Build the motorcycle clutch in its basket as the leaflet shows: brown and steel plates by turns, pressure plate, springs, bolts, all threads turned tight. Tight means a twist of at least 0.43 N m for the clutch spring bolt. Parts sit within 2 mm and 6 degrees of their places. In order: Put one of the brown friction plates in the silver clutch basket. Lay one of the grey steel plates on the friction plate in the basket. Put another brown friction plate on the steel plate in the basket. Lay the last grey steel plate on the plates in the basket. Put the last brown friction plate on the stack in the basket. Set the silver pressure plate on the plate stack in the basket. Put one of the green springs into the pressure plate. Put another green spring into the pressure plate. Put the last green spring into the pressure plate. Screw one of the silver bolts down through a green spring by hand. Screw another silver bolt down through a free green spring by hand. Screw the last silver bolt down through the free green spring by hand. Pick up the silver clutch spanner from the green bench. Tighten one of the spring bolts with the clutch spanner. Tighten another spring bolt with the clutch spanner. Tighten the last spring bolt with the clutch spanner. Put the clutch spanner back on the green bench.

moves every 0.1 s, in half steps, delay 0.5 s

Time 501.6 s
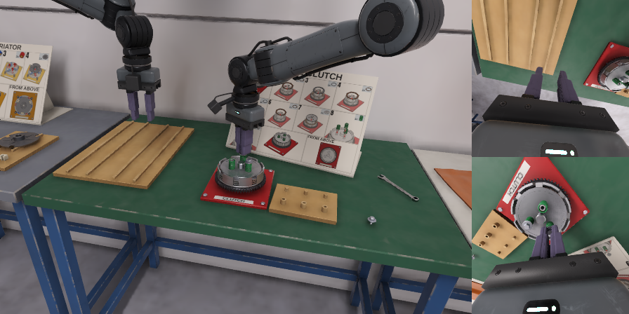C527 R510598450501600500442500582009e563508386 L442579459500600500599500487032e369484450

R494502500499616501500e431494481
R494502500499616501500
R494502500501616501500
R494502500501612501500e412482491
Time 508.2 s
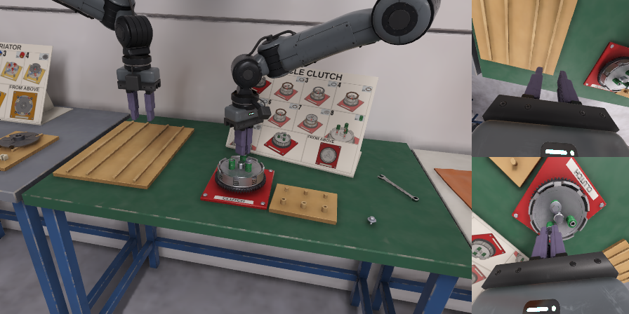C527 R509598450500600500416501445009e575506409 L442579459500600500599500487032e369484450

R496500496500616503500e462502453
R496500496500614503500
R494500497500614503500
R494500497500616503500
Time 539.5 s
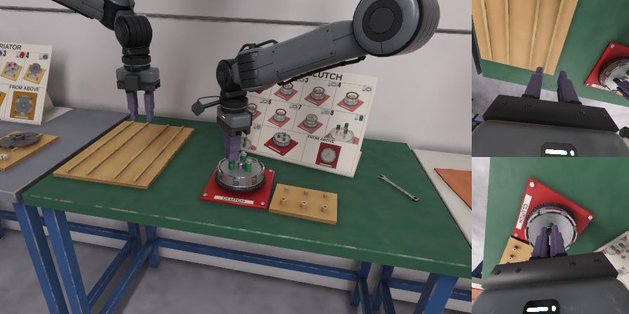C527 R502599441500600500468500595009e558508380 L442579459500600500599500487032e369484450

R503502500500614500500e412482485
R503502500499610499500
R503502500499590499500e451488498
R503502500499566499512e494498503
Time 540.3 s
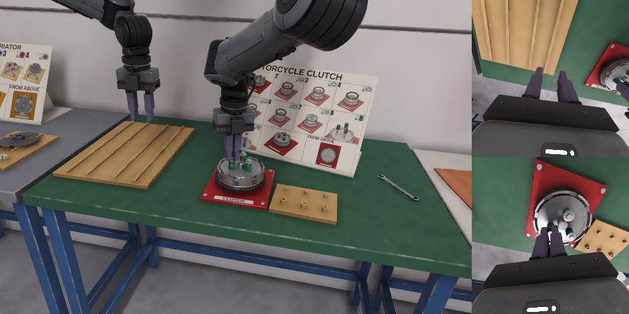C527 R502599442499600500599501515009e525503369 L442579459500600500599500487032e369484450

R497500503500498500500
R497500503500492500500
R497500503500462500500e504504504
R497500503500428500500e516506504
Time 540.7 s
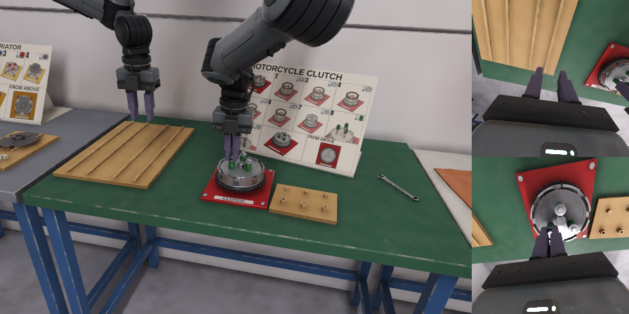C527 R502599442499600500599501483009e524502369 L442579459500600501599500487032e369484450

R497500503500404500500
R497500503500390500500
R500498503501384501500e589520516
R500498500501384501500
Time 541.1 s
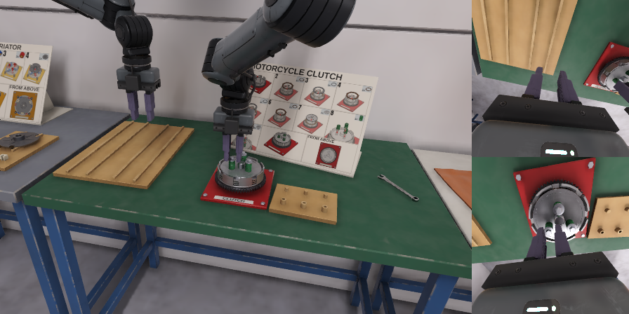C527 R502599441500600500599500485021e524502369 L442579459500600500599500487032e369484450

R500500500500386500500
R497500503499386501500
R499500501499386501500e562504529
R500498500499386501500
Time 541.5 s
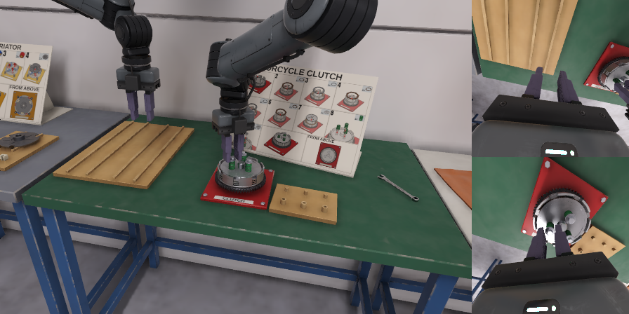C527 R502599441500600500586500550021e534505371 L442579459500600500599500487032e369484450

R500498500499386501500
R497500500500386503500
R499500501500386503500
R499500501500386500500e538500547
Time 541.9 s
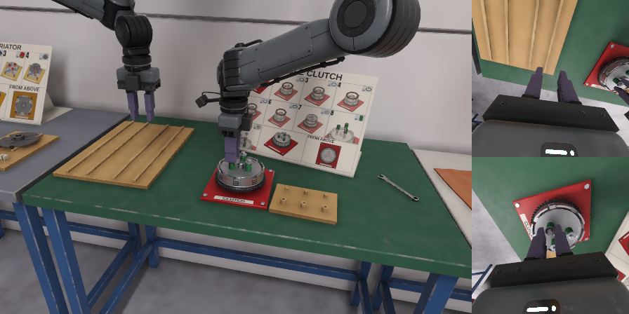C527 R502599442501600500516500599021e551508376 L442579459500600500599500487032e369484450

R499500501500388500500
R500500500499386501500
R499498499499386501500e525496557
R500500500500388500500
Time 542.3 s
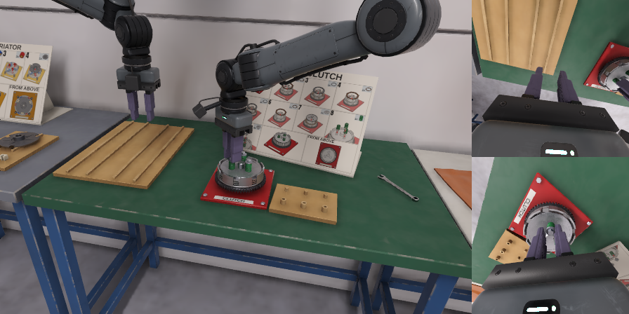C527 R502599441500600500434500575021e562508384 L442579459500600500599500487032e369484450

R500500503499388499500
R499500501497386500500
R499500501499386501500
R500500500500388500500e509482581
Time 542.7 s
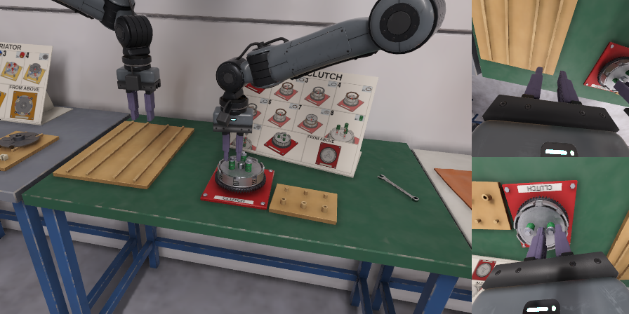C527 R502599441500600501400500496021e570508394 L442579459500600500599500487032e369484450

R500500500500388500500
R499500501499386499500
R499500499499386499500
R499500499500388500500
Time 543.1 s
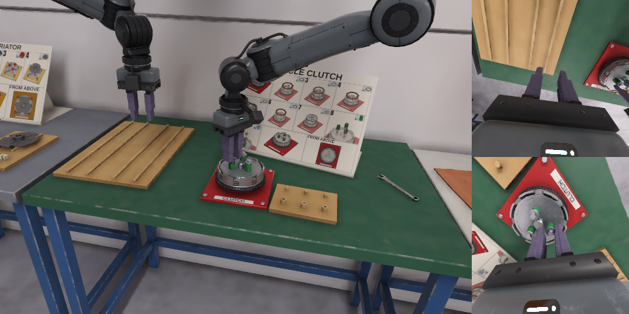C527 R502599442500600500439500421021e574506409 L442579459500600500599500487032e369484450

R500498500500388500500
R500498500499390499500
R499500501497408500500e478470561
R500500500499434501479
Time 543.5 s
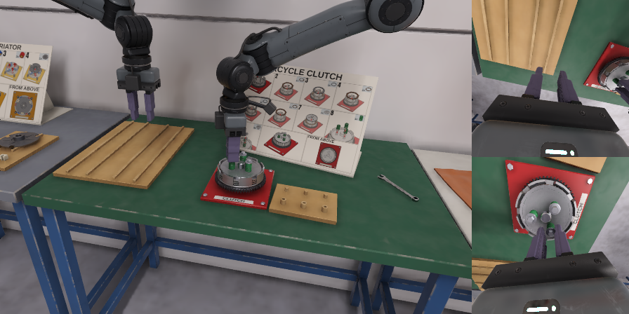C527 R502599442500600501522500403021e575502427 L442579459500600501599500487032e369484450

R501500499500466500500
R500500497500490500500
hold
R501500501500500500500
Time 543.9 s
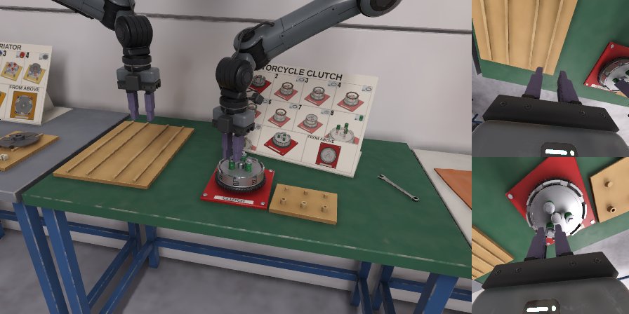C527 R502598441500600501589500454021e572495442 L442579459500600501599500487032e369484450

hold
hold
hold
R501500501500538500500
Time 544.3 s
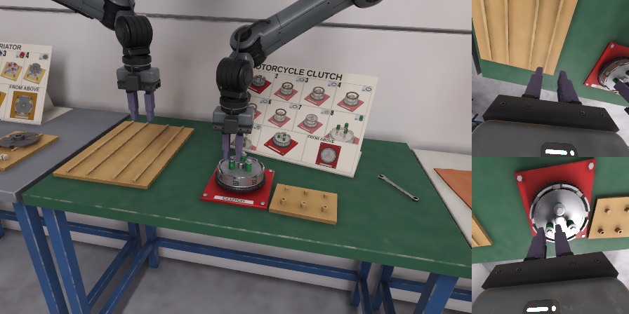C527 R502599441500600500599500484020e570492448 L442579459500600500599500487032e369484450

R501500501500576500500
R501500501500598500500
R501500501500608500500
R501500501500614500500e512528432
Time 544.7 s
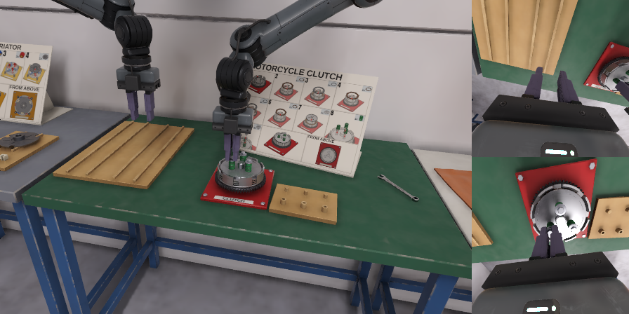C527 R502599441500600500599500484009e570492448 L442579459500600500599500487032e369484450

R501500501500614500500
R501500501500614500500
R503500500499616499500
R503500500499614499500
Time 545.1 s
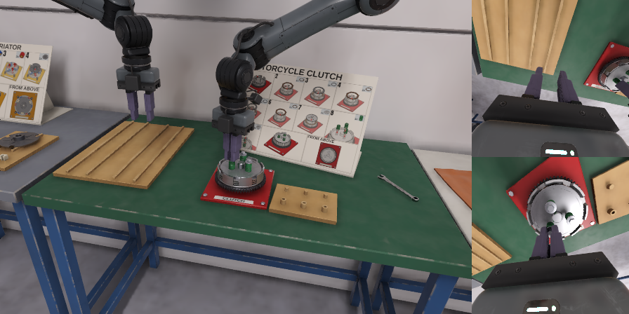C527 R502599441499600500580501440009e573496440 L442579459500600500599500487032e369484450

R503500500500614500500
R503500500500614500500
R503500500500614500500e485510433
R503500500500614500500
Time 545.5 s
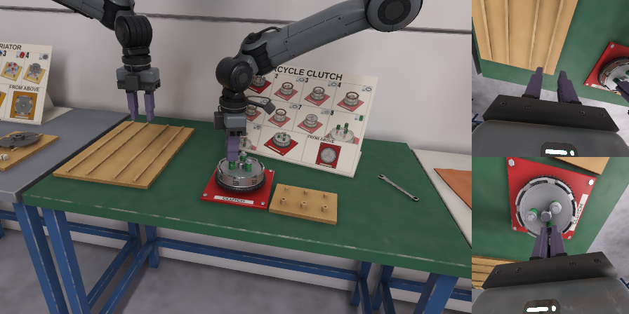C527 R502599441499600500505500400009e575502423 L442579459500600500599500487032e369484450

R503500500500614500500
R503500500500614500500
R503500500500614500500
R501500499500614500500e468502453
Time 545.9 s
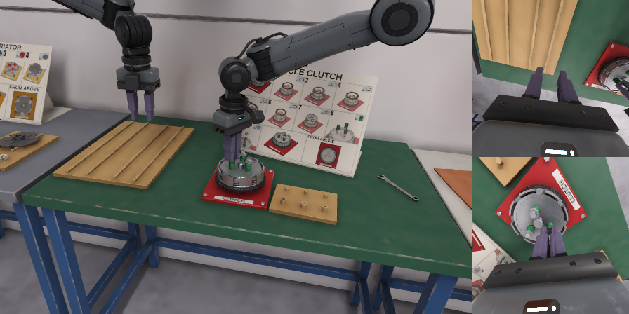C527 R502599442500600500426500433009e573506406 L442579459500600500599500487032e369484450

R501500499499614501500
R501500499499614501500
R501500499500614500500e458500466
R503500500499614499500
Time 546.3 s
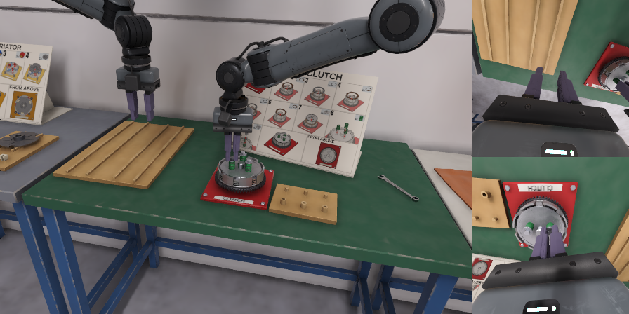C527 R502599442500600501401500514009e569508392 L442579459500600500599500487032e369484450

R501500501500614500500
R501500501500614500500e438496471
R501500501500614500500
R501500501500614500500e425490475
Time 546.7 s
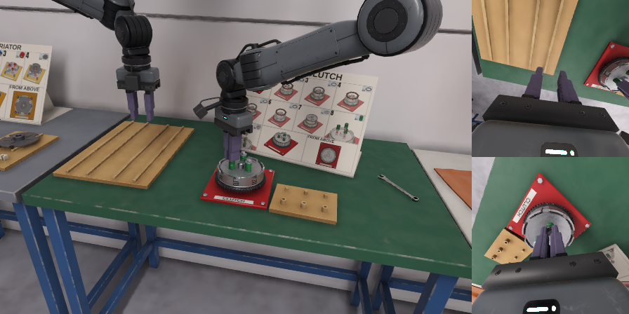C527 R502599442500600500448500585009e560508382 L442579459500600500599500487032e369484450

R501500501500610500500
R503500500500586500500
R503500500500558500500e458490494
R503500500500528500500
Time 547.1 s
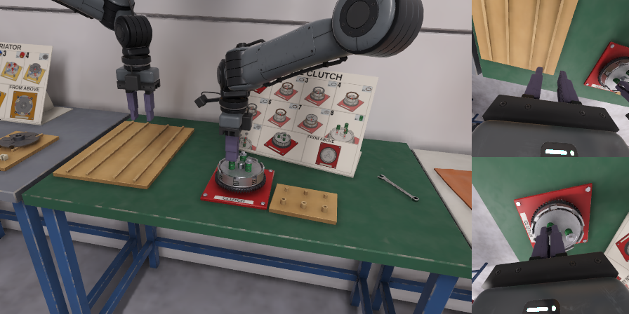C527 R502599441500600500532500595009e549507375 L442579459500600500599500487032e369484450

R503500500500508500500
hold
hold
R503500500500500497515
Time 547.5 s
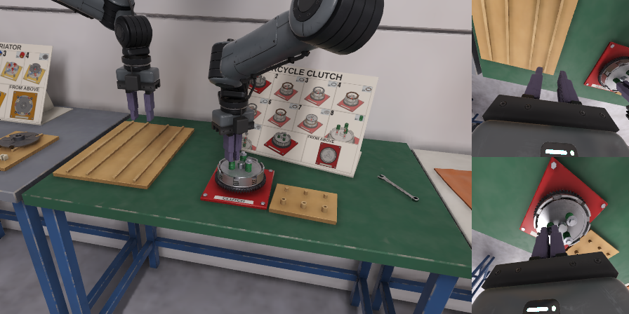C527 R502599441500600500590500544009e532504370 L442579459500600500599500487032e369484450

hold
R503500500500498500500
hold
hold
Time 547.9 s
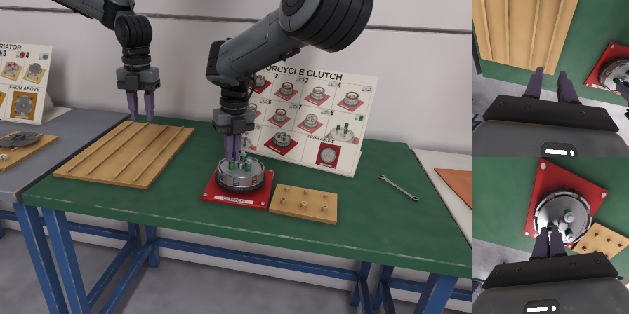C527 R502599441499600500595501532009e530504370 L442579459500600500599500487032e369484450

R496500501
R499496501
R499486501
R507482501500500500506
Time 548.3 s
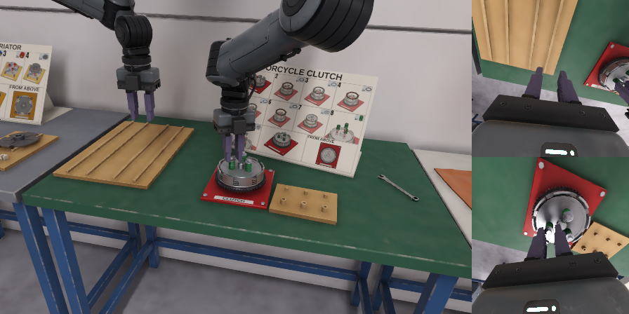C527 R503599441500600500595500531024e530504370 L442579459500600500599500487032e369484450

R521488502
R545496500500498500500
R569498502
R588500504e523494478
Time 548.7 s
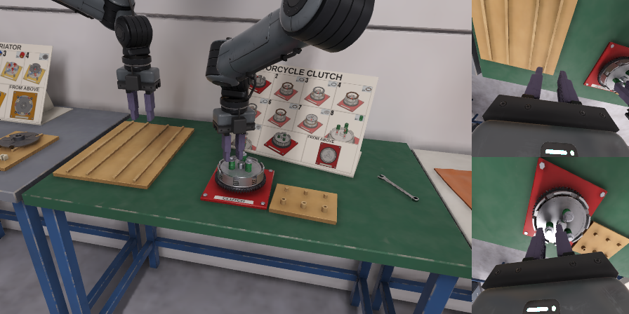C527 R502598441500600500595500532024e530504370 L442579459500600500599500487032e369484450

R598500502
R602500504500498500500
R599500504
R600500505
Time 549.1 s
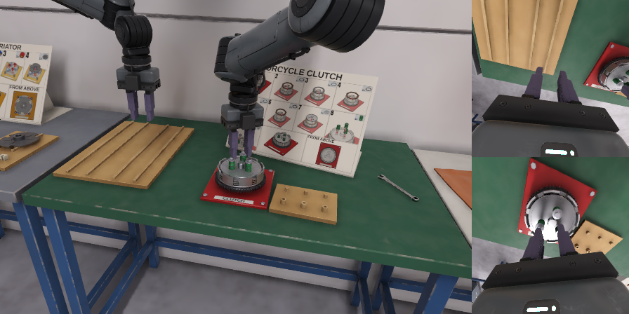C527 R509596442500600500594500533030e532504368 L442579459500600500599500487032e369484450

R603500502e491500503
R602500504500498500500
R603500505
R600500505
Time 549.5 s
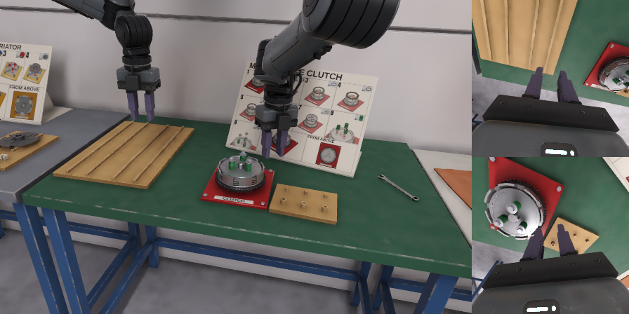C527 R531596442500600500594500534030e535502363 L442579459500600500599500487032e369484450

R602500504501498499500
R602500504
R602500504
R600498505
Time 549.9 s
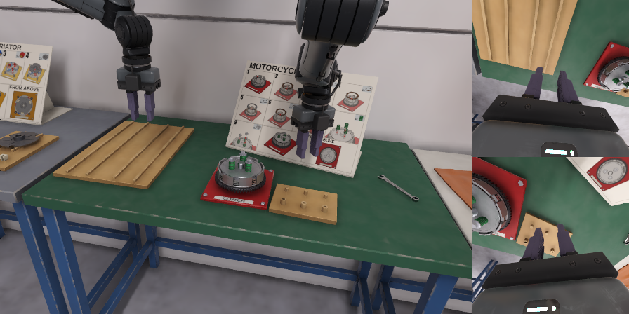C527 R554596443499600500594501535030e532502364 L442579459500600500599500487032e369484450

R602498504499498499500e539518548
R602506504e552518547
R605518504e559516551
R598536505500498500500e567512551
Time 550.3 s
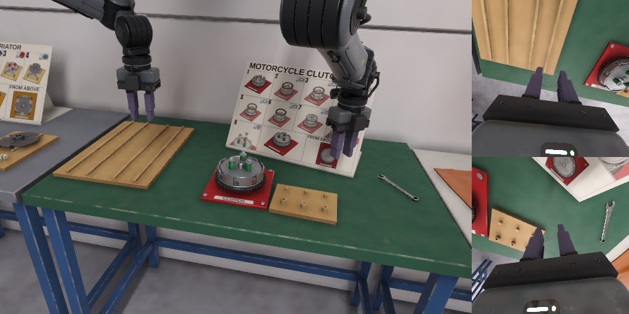C527 R576596444500600500593500536030e530505373 L442579459500600500599500487032e369484450

R588554504e579506546
R568554503
R542540500
R520524500
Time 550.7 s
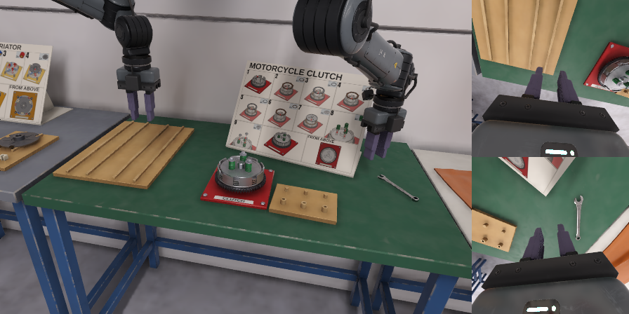C527 R599597445500600500593500536030e537509385 L442579459500600500599500487032e369484450

R507510499
hold
hold
hold
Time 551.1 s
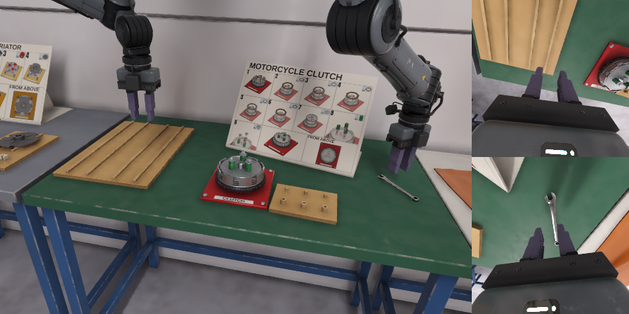C527 R616608446500600500593500537030e553511395 L442579459500600501599500487032e369484450

hold
R500512500500500500492
R501526499500502500500
R500538497500504500500
R500542497500504500500
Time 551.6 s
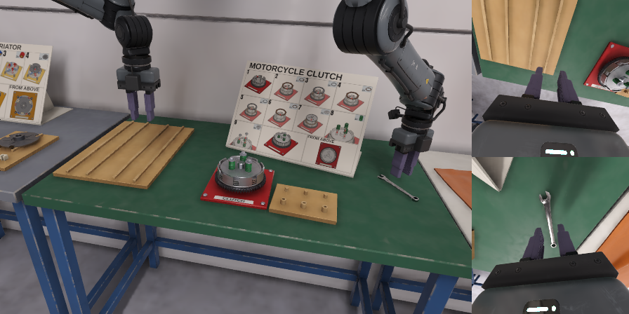C527 R618610445500600500593500537030e556510397 L442579459500600500599500487032e369484450

R500534497
R501520499
R501510499
R500504500
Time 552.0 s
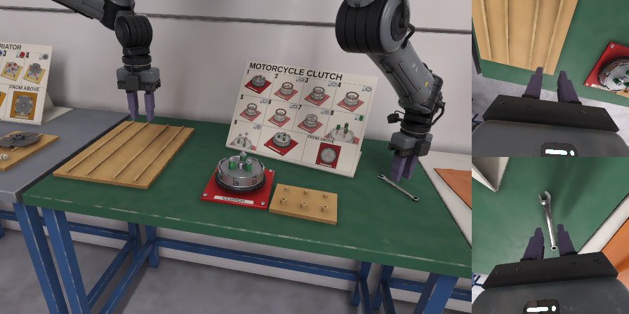C527 R618614445500600500593500536022e558510398 L442579459500600500599500487032e369484450

hold
hold
R500500500500502500478
hold
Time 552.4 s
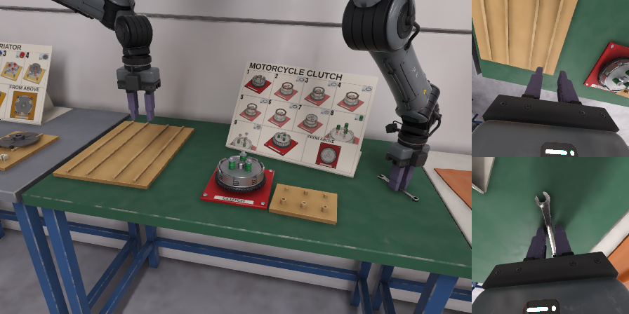C527 R618620445500600500594500535022e561510401 L442579459500600500599500487032e369484450

hold
hold
hold
hold
hold
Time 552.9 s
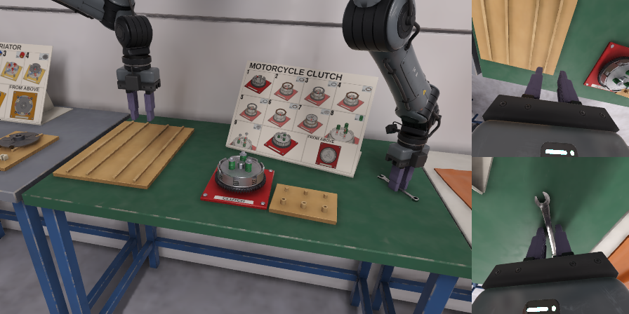C527 R618621445500600500594500534022e562510402 L442579459500600500599500487032e369484450

hold
R500486500
R497470500500496500500
R484448498500482500500
R468430496500466500500e457502445
R445420493500442500500e452498432
R429424491500422500500e452494429
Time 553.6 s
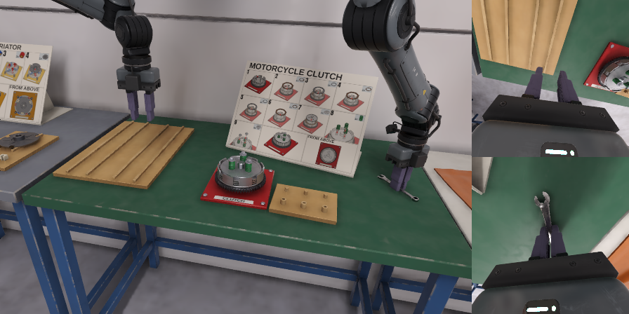C527 R618621445500600500594500534010e562510402 L442579459500600500599500487032e369484450

R418444491500412503500e467490432
R414466489500406503500
R414484489499404501500
R412496491499404501500
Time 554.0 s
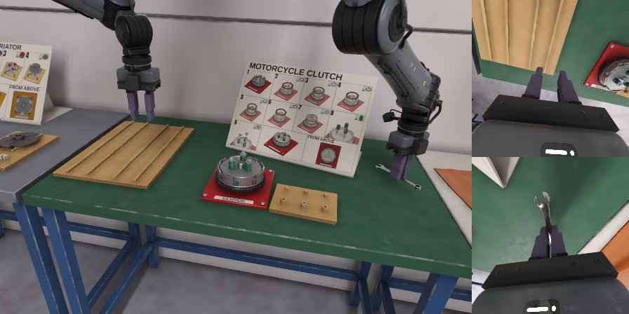C527 R614609445500600500588500547010e554510394 L442579459500600500599500487032e369484450

R411500492501404501500
R411502489501402501500
R411502489499404501500e572474462
R412502491499404501500e581476479
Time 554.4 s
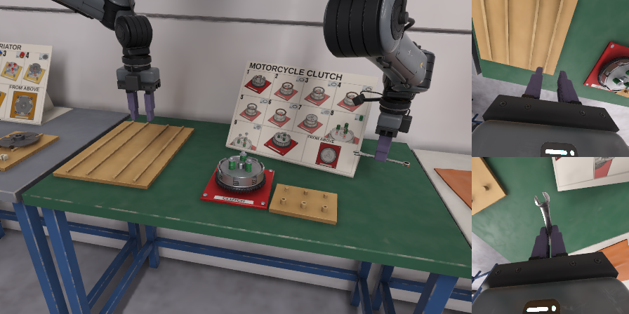C527 R600597443501600500551500586010e547508378 L442579459500600500599500487032e369484450

R411502489500404503500e579478495
R410502488500404503500
R411500489500404500500
R414500489500404500500
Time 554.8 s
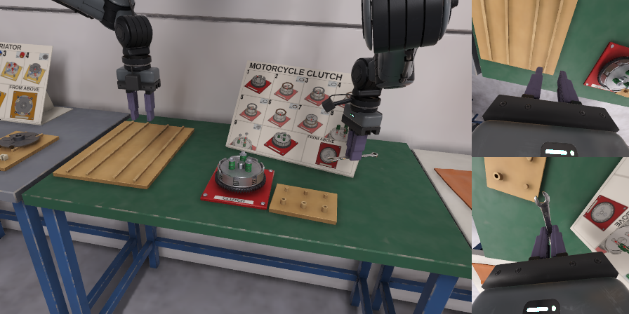C527 R578596441501600500470500596010e556503364 L442579459500600500599500487032e369484450

R414502489499404501500
R414500489499406501500
R412500491499406501500
R414500489500406500500
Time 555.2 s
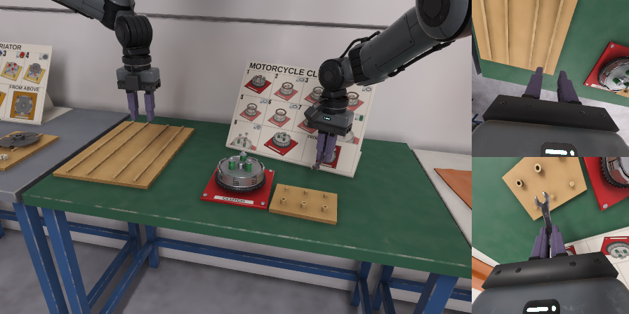C527 R558596438500600500414500551010e573498363 L442579459500600500599500487032e369484450

R414500489500406500500
R412500488499404501500
R411500489499404501500
R412500491499406501500
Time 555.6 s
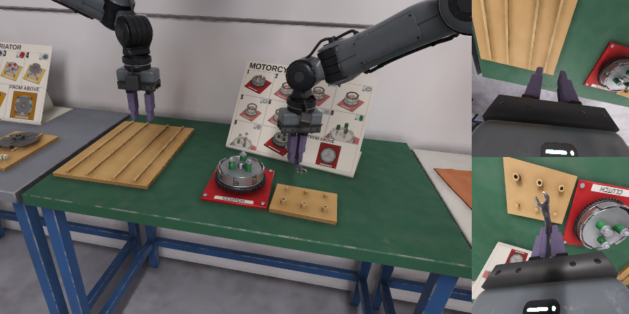C527 R539596436500600500402500480010e585497374 L442579459500600501599500487032e369484450

R412500491500406500500
R414500489500408500500
R418498491500412500500e443514573
R425498492499420501500
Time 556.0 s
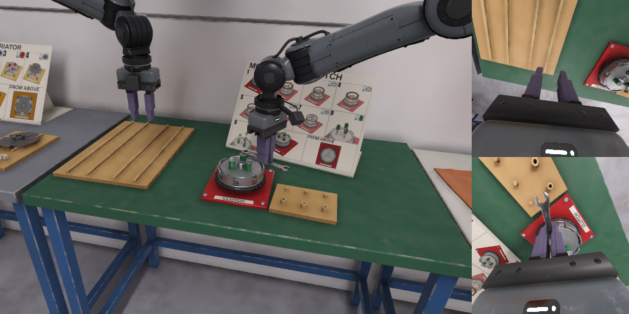C527 R520596434500600500441500420010e586501390 L442579459500600500599500487032e369484450

R445500495499440501500
R466500494499462499500
R484498496500482500500
R494500500
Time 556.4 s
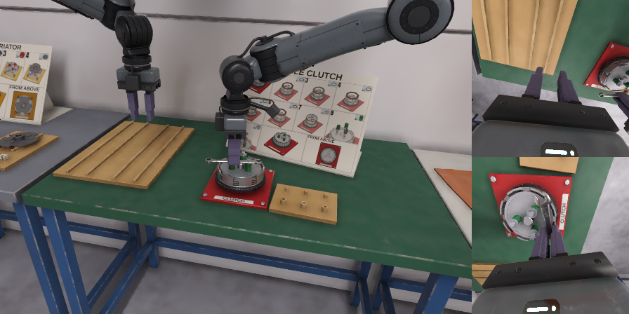C527 R503596432500600501501501400010e577505406 L442579459500600500599500487032e369484450

R500500500500500500500
hold
hold
hold
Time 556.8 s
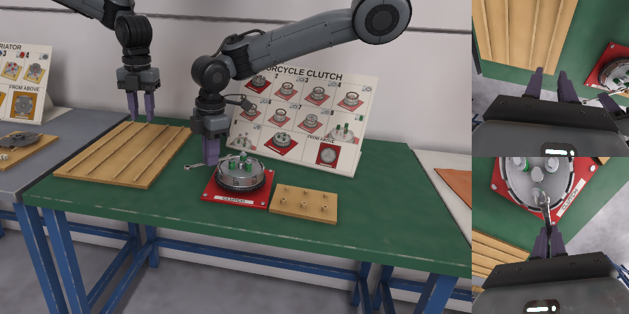C527 R488596430500600500554500416010e567507417 L442579459500600500599500487032e369484450

R501506499500496500500
R503512497500494500500
R501512499500496500500
R500510500
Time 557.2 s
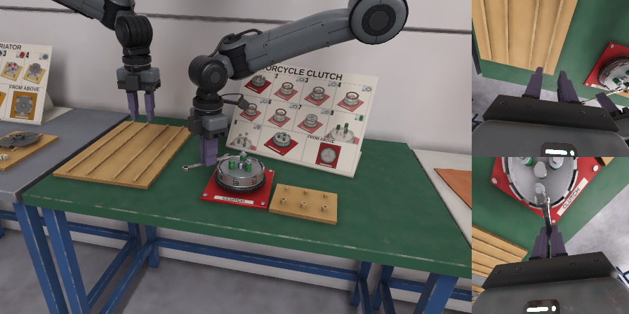C527 R487596430500600500556500417010e566507417 L442579459500600500599500487032e369484450

R504506504
R507502507
R510500510
R508500511
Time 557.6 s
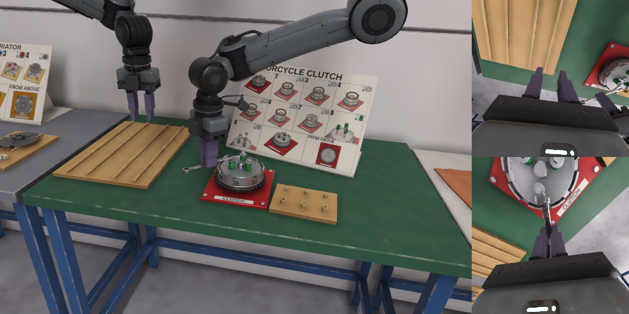C527 R488597430500600500558500419010e566507418 L442579459500600500599500487032e369484450

hold
R501500501
hold
hold
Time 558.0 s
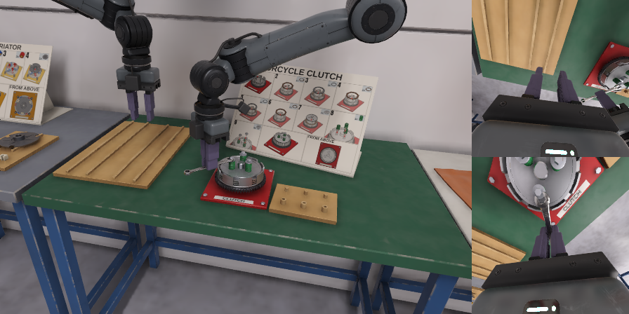C527 R488599431500600500558500419010e566507419 L442579459500600500599500487032e369484450

R499498504500508500500
R494498508500520500500
R490500518500538500500
R488500525500552500500
